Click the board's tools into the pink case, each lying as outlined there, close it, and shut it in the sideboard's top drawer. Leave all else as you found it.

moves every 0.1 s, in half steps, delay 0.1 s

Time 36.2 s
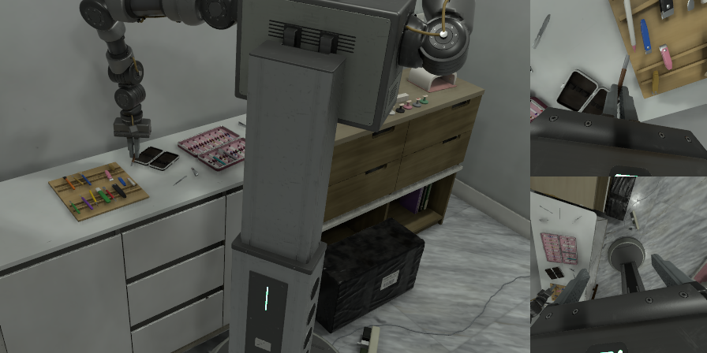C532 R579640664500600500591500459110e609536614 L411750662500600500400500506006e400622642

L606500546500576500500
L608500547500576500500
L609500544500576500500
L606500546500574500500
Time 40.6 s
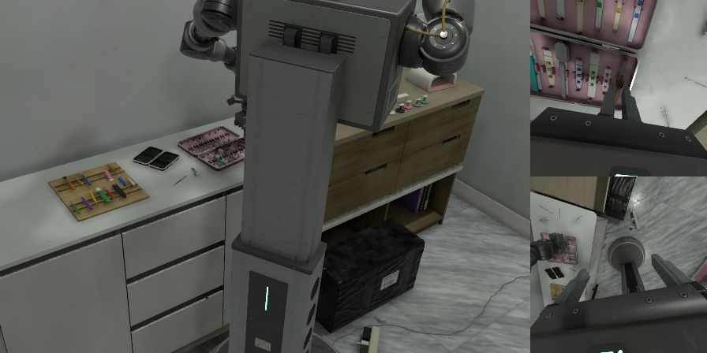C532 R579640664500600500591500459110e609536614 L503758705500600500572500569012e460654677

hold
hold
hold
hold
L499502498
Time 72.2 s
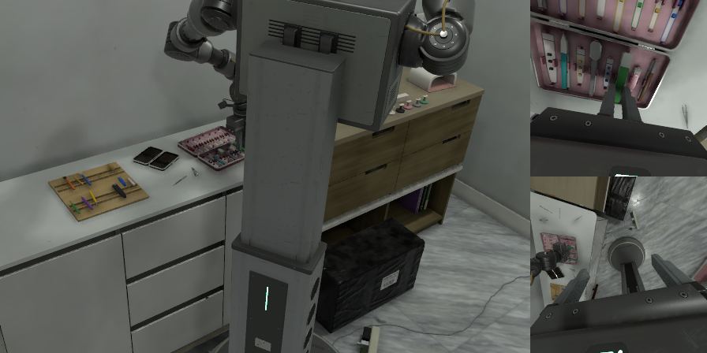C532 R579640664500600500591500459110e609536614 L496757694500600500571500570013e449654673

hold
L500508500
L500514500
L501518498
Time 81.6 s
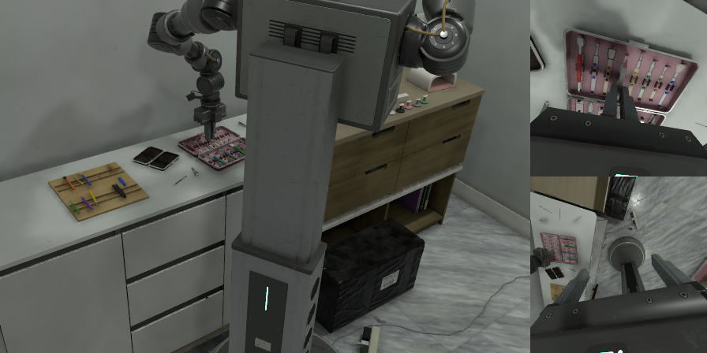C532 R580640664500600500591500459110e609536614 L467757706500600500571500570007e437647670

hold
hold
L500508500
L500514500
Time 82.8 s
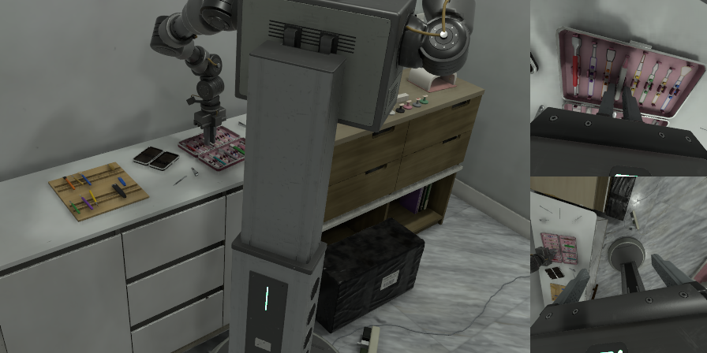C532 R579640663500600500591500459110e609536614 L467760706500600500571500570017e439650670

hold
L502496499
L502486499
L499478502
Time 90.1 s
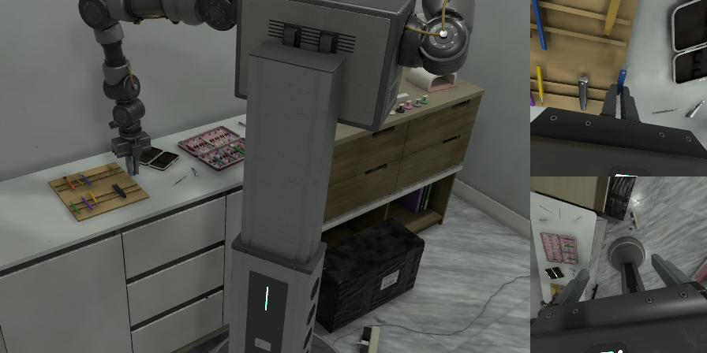C532 R579640663500600500591500459110e609536614 L414752641500600500583500556009e400621641

L603486563500494500500
L603492563500494500500
L601498564500492500500
L603500563500492500500
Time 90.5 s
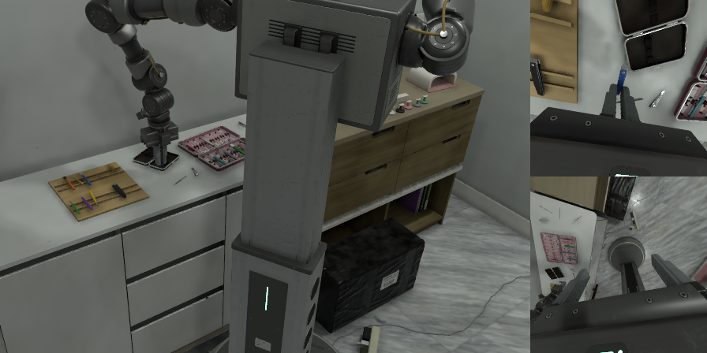C532 R579640664500600500591500459110e609536614 L434750653500600500580500560009e403624645

L601500564498494501500
L600500562498494501500
L603500563500494500500e559550549
L603500563500494500500e566548553
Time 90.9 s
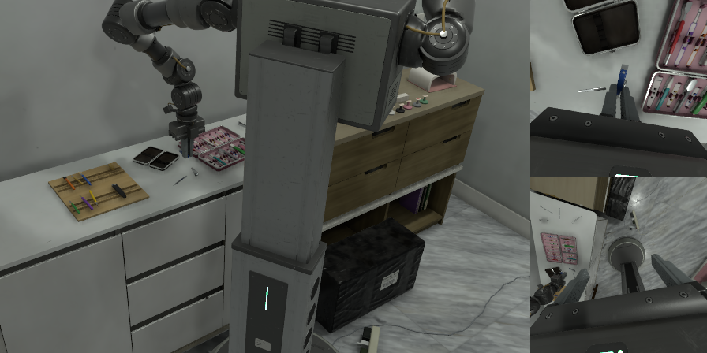C532 R579640664500600500591500459110e609536614 L454750666500600500577500564009e410634652

L601502564500494500500
L603504563500494500500
L602508561500492500500
L597514559
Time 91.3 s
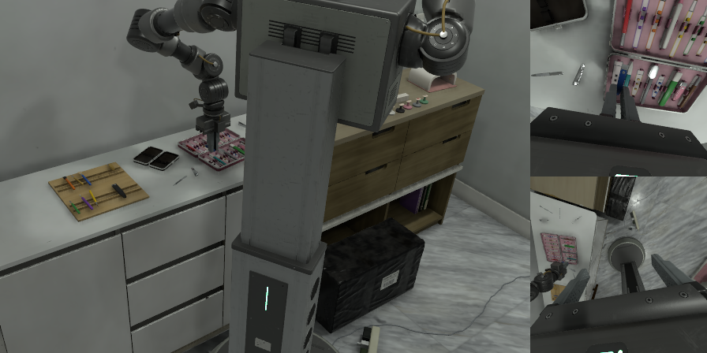C532 R579640664500600500591500459110e609536614 L475750679500600500574500567009e424644663

L590522556501494502500
L570526544
L543526525
L518520511502498499500
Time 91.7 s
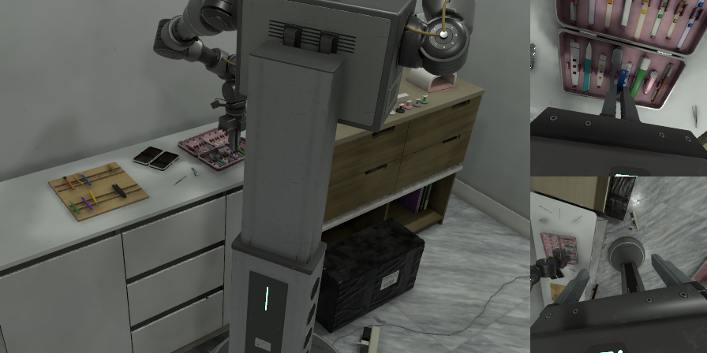C532 R580640664500600500591500459110e609536614 L491755689499600499572501570009e441652670

hold
hold
L499500498
hold
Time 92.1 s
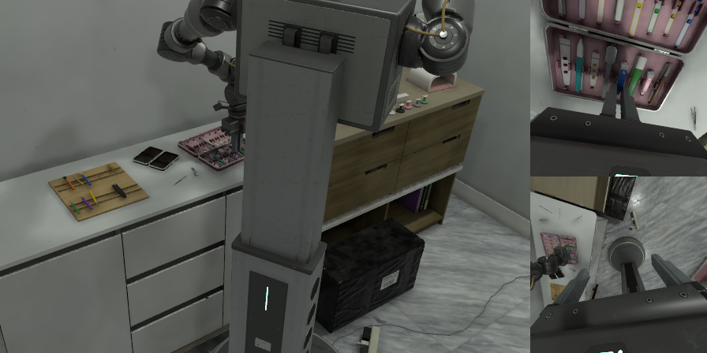C532 R579640663500600500591500459110e609536614 L492757690500600500571500570009e444654670

hold
hold
L500508500
L500514500
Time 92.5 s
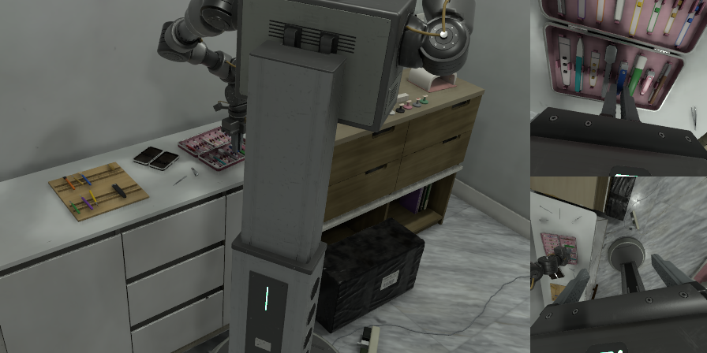C532 R580640664500600500591500459110e609536614 L492757690500600500571500570009e444654670

L502518499
L504514499
L502510499
L500504500500502500510
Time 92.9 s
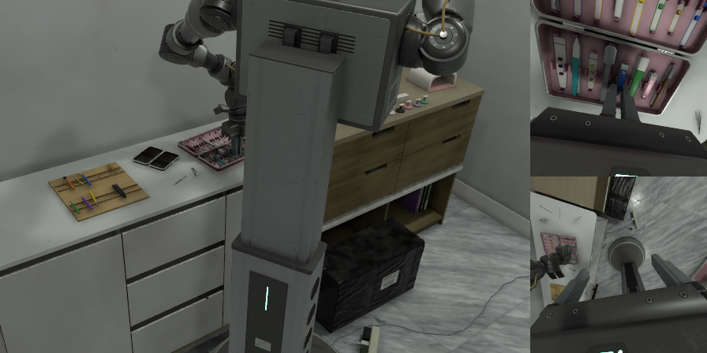C532 R579640664500600500591500459110e609536614 L492760690500600500571500570009e445655670

L500502500500502500504
hold
hold
L500498500
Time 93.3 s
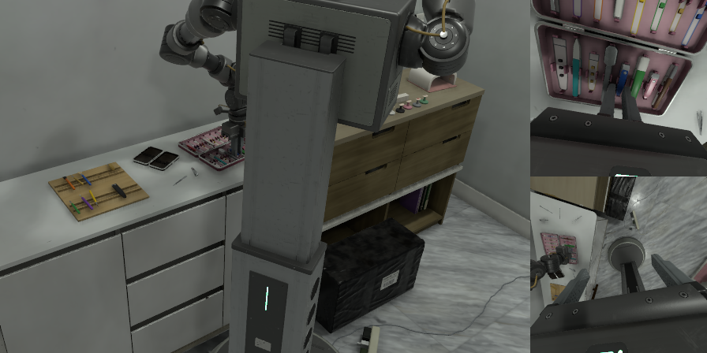C532 R579640664500600500591500459110e609536614 L492761690500600500572500570013e446656670

L500488500
L498478501
L492484509
L486494515
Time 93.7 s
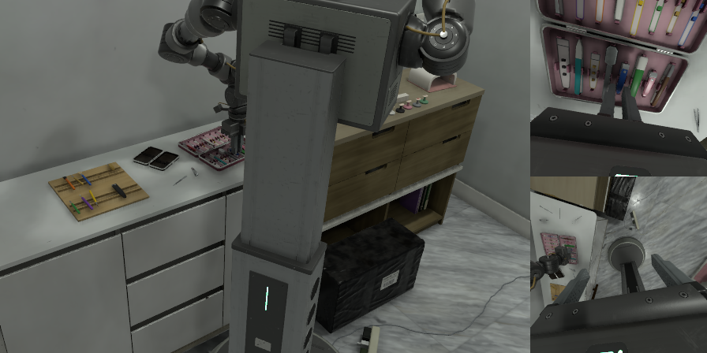C532 R579640664500600500591500459110e609536614 L492758690500600500572500570013e445655670

L488500514
hold
hold
L500500500500500500487
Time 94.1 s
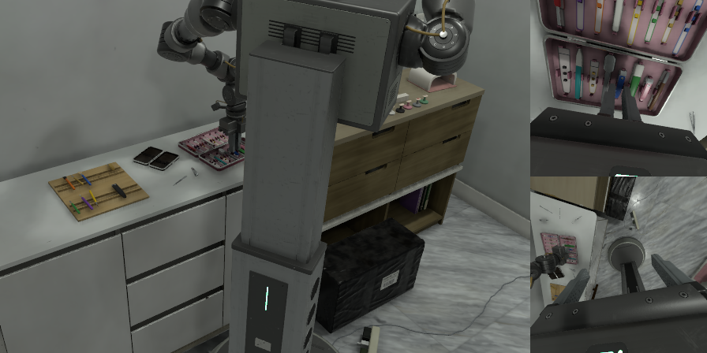C532 R579640664500600500591500459110e609536614 L490758692500600500572500570013e444654670

hold
hold
hold
hold
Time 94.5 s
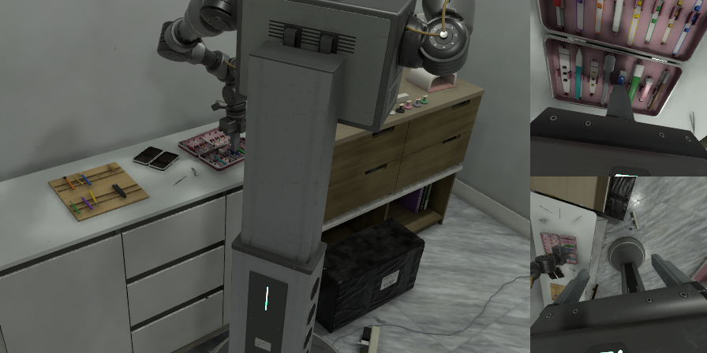C532 R579640664500600500591500459110e609536614 L490758693500600500572500570000e444654670

L499506498
L499514498
L499520498
L500520500
L500520500
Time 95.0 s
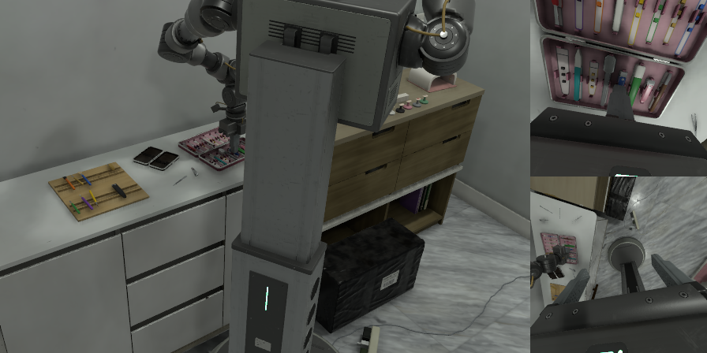C532 R579640663500600500591500459110e609536614 L490759692500600500572500570000e444654670

hold
hold
L500506500
L495492497
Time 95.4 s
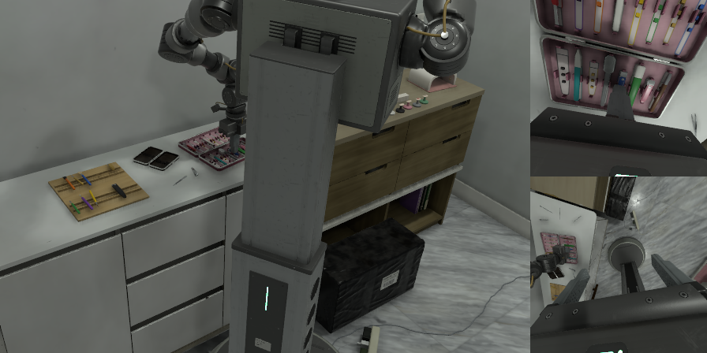C532 R580640663500600500591500459110e609536614 L490759692500600500572500570000e445655670

L474472489498502499500
L443454477497504497519
L414452465496506495500
L399462457494508493500
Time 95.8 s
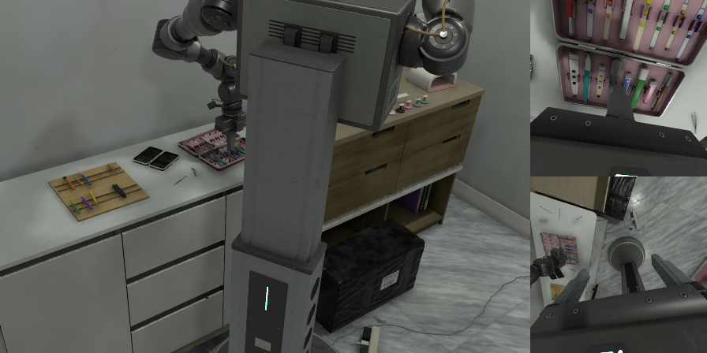C532 R580640664500600500591500459110e609536614 L485755691501600499573500569002e438651669

L391476456494510493500
L387486457492510494500
L387496457493510496500
L387498457493510496500
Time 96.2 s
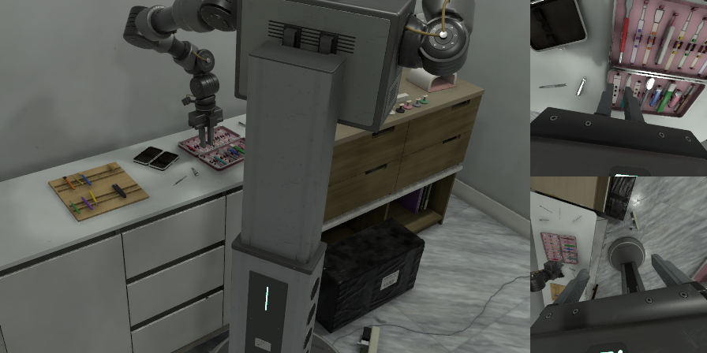C532 R579640663500600500591500459110e609536614 L464749682504600495577500564019e420640661

L388498454494510493500
L388498454494508493500
L384500453493508496500
L386500455493508496500
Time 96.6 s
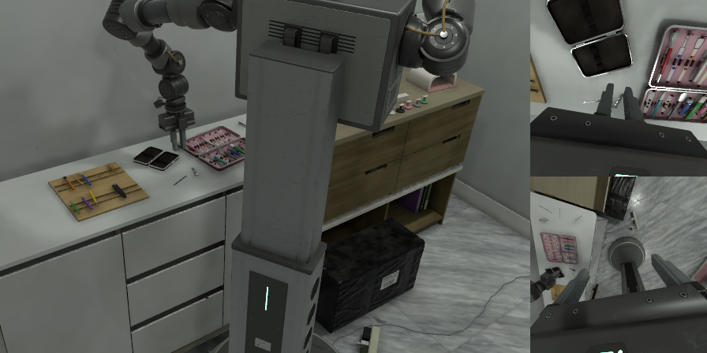C532 R580640663500600500591500459110e609536614 L441749673507599490581500559019e409631653

L389500458493510496500
L387500457494510495500
L386502455494510495500
L388504454493508496500
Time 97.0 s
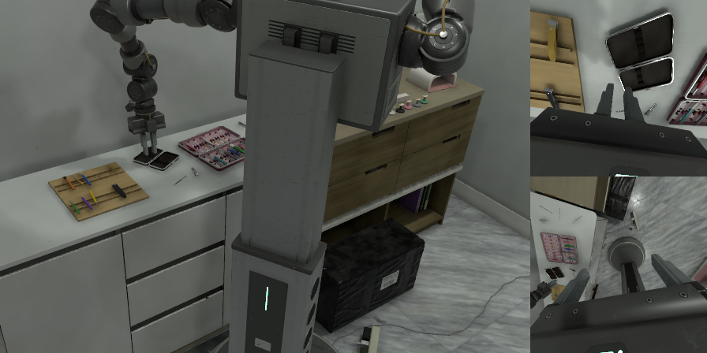C532 R579640664500600500591500459110e609536614 L418749664510598484585500553019e404625647

L393510457493508496500
L406516464494508495500
L436520475495506497500
L464520486
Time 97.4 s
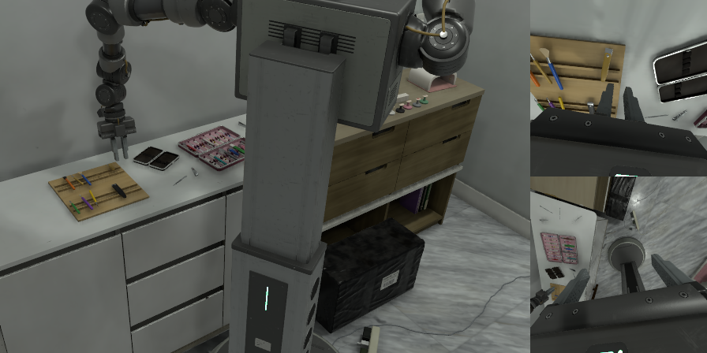C532 R579640663500600500591500459110e609536614 L397751655512597479588499548019e403626645

L489514493
hold
hold
hold
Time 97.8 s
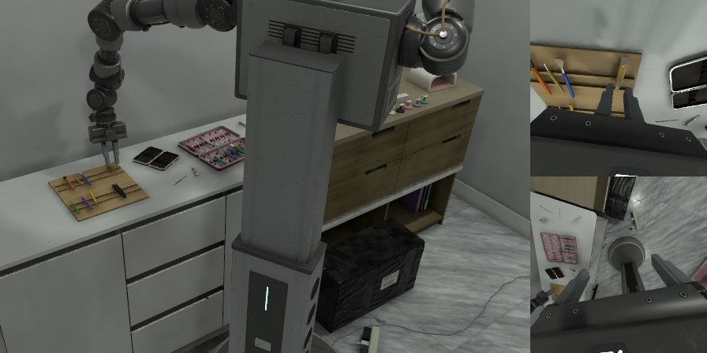C532 R579640664500600500591500459110e609536614 L392754653512597478588500547019e404630645

hold
L498508501502502501500
L498516499
L498520499502502501500
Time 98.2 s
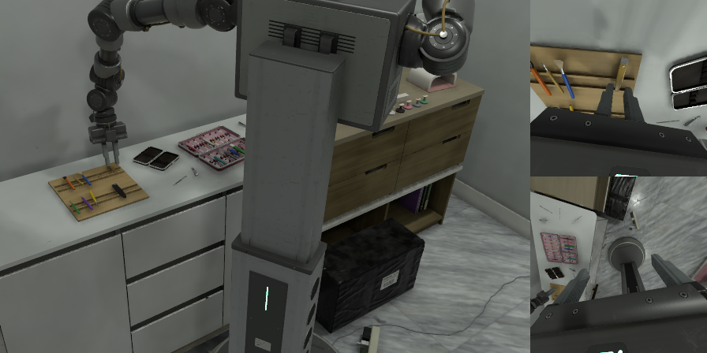C532 R579640664500600500591500459110e609536614 L392755653511597479589500547019e404630644

L499516498
L500510500
hold
L500502500
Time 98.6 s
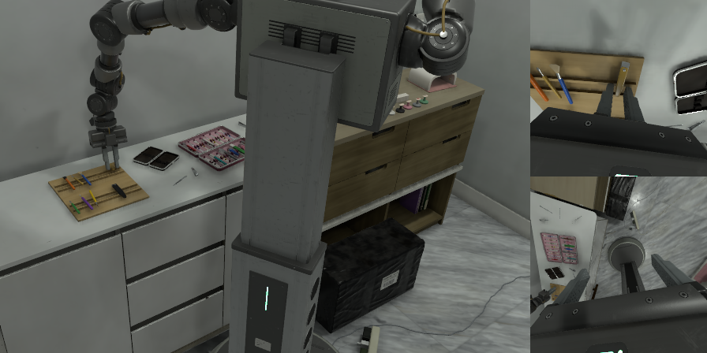C532 R579640664500600500591500459110e609536614 L392758653511597479589500546019e405633644

hold
L500500500500500500481
hold
hold
hold
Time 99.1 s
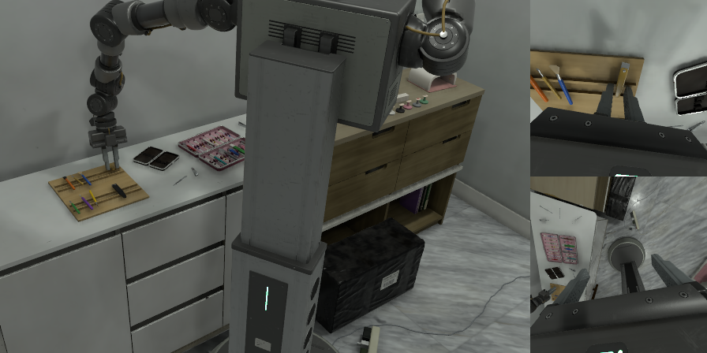C532 R579640664500600500591500459110e609536614 L392758653511597479589500546019e405633644

hold
hold
L502492499
L502482499
L516472504501498502500
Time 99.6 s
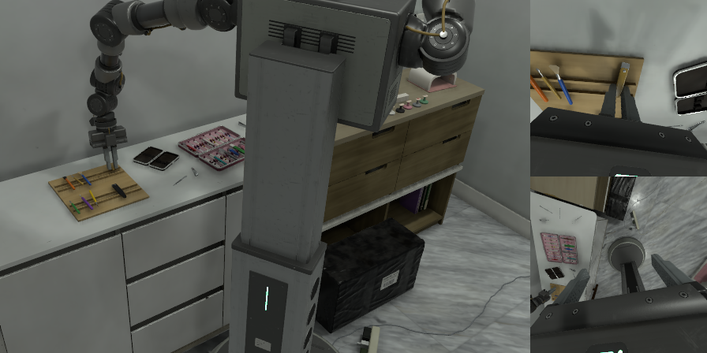C532 R579640664500600500591500459110e609536614 L392757653511597479589500546011e405633644

L541468513502496501500
L571470520505494503500
L594478528507492502500
L605486531507490502500
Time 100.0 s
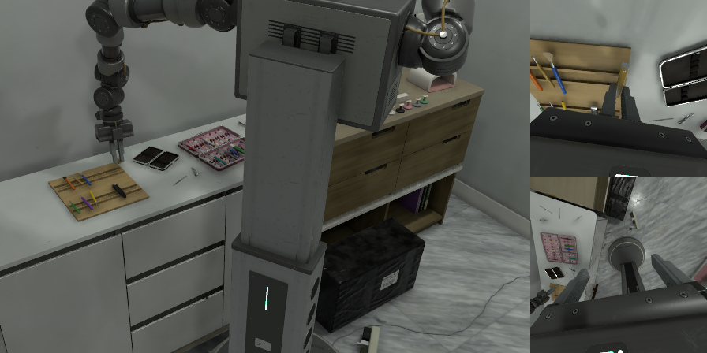C532 R579640664500600500591500459110e609536614 L399752656510598481588500548011e403625645

L608490532505490503500e510496518
L608494532506490505500
L610498534507490504500
L607500530507490504500
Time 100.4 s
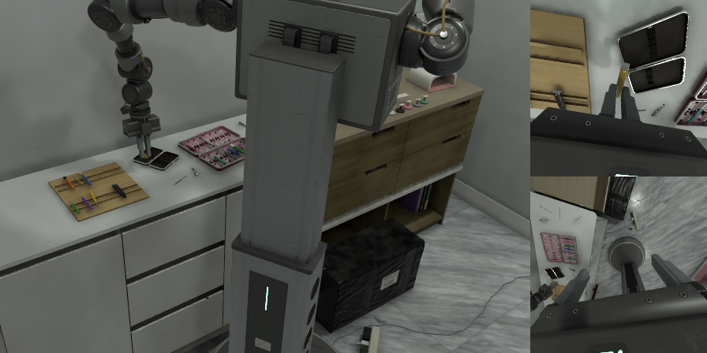C532 R579640664500600500591500459110e609536614 L421750662509599486584500554011e404624648

L608500532506490505500
L608500532506490505500
L608500532506490505500
L608502532506490505500
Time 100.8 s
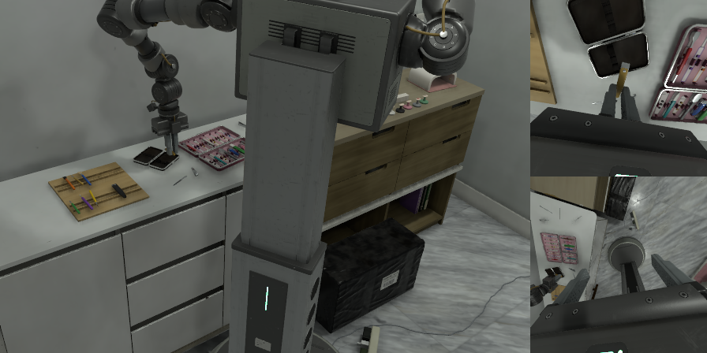C532 R579640663500600500591500459110e609536614 L442750669506599491580500560011e409630652

L608502532506490505500
L608506532506490505500
L605510531506490507500
L603516530506492505500
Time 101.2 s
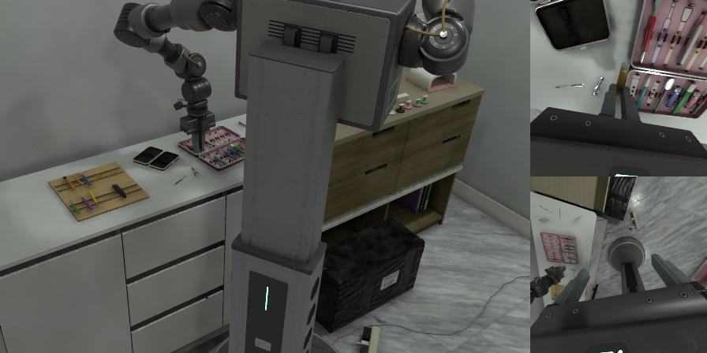C532 R579640664500600500591500459110e609536614 L463750675504600496576500565011e418640659

L592520527506492505500
L569524521506494505500
L541524511e543526516
L518520503
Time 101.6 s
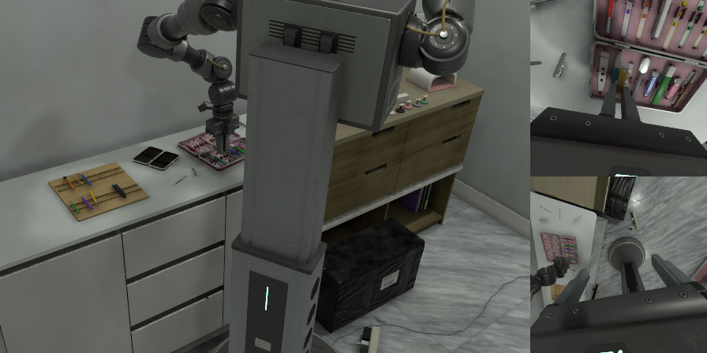C532 R580640664500600500591500459110e609536614 L481754681500600499572500570011e432650665

hold
L500502500
hold
hold
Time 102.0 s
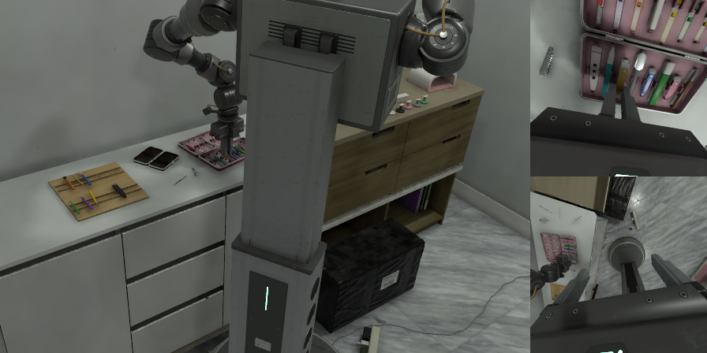C532 R579640664500600500591500459110e609536614 L483757682500600500572500570011e435652666

L501506502500498500500
L501514502
L501518502500498500500
L500514500
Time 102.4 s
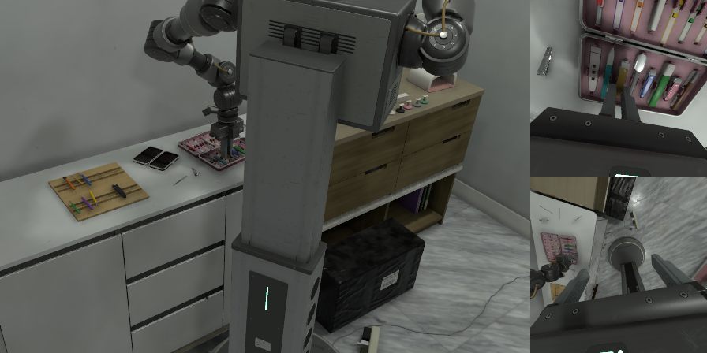C532 R580640664500600500591500459110e609536614 L483758682500600500571500570011e435652666

L500508500
L502504499500500500510
L502502499500500500504
hold
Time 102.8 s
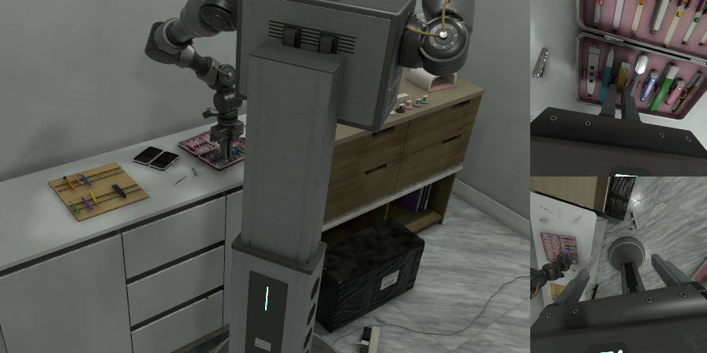C532 R579640664500600500591500459110e609536614 L483760682500600500571500571011e436653666

L500500500
L500498500
L500488500
L498480501
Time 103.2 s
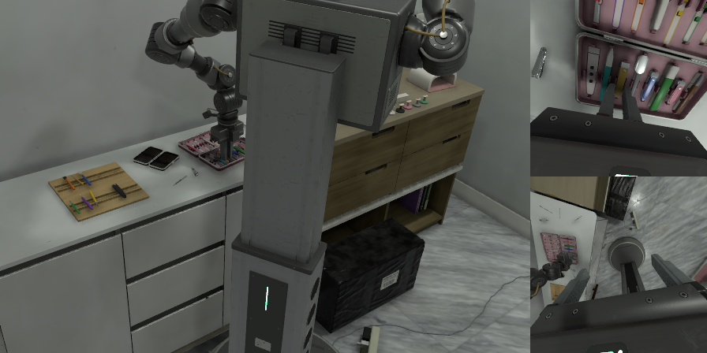C532 R579640664500600500591500459110e609536614 L483760682500600500571500571015e436654666

L492484509
L486494515
L487500512
hold
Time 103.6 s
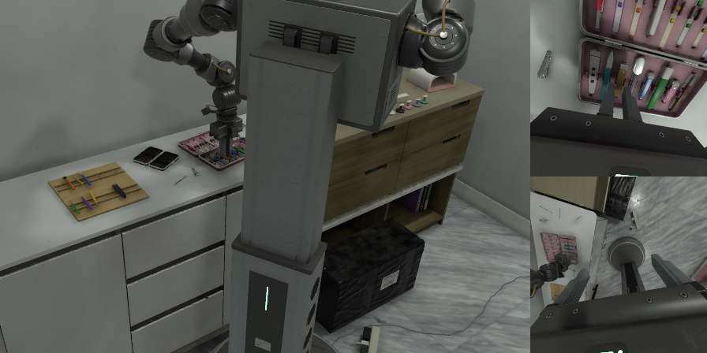C532 R579640663500600500591500459110e609536614 L482758683500600500571500571015e435652666

hold
L500498500500500500486
hold
hold
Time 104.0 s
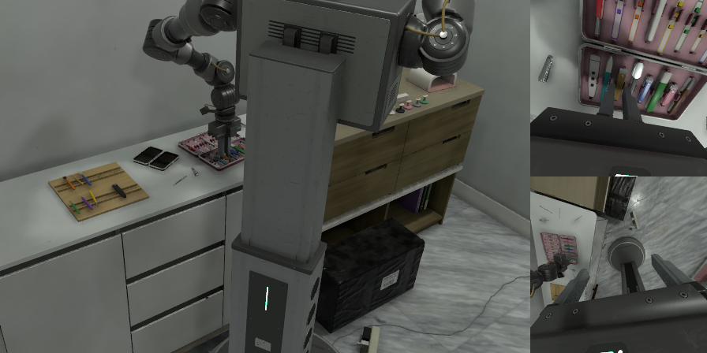C532 R579640664500600500591500459110e609536614 L481758684500600500571500571015e435651666

hold
L502502499
L502508499
L499514498
